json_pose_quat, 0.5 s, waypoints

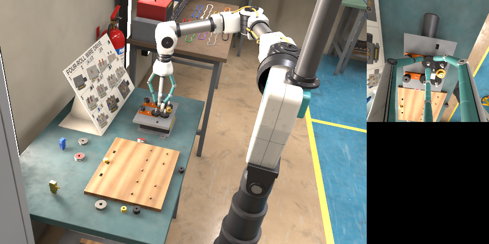R 464 -377 97, 0 0 -100, -97 26 0, 31, tips 0 -20 199, 20 12 199, -19 11 199. Camera 86 879 918, 17 -80 -57, -95 -29 12
{"arm": {"position": [0.464, -0.377, 0.097], "rotation": [0.001, 0.610, -0.792, 0.002], "gripper": 0.031, "thumb": [0.000, -0.020, 0.199], "index": [0.020, 0.012, 0.199], "middle": [-0.019, 0.011, 0.199]}}

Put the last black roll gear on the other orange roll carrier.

{"arm": {"position": [0.465, -0.377, 0.089], "gripper": 0.016, "thumb": [0.000, -0.009, 0.196], "index": [0.002, 0.001, 0.192], "middle": [-0.001, 0.002, 0.193]}}
